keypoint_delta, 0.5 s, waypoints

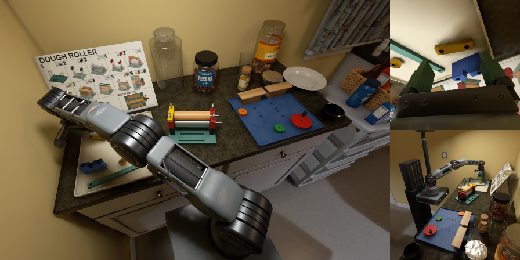R -423 536 429, 2 98 20, -100 0 7, 85. Base. Camera 602, 0 78 63, 100 0 0

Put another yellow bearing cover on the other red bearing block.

R502544499499499502499500500 B500500500
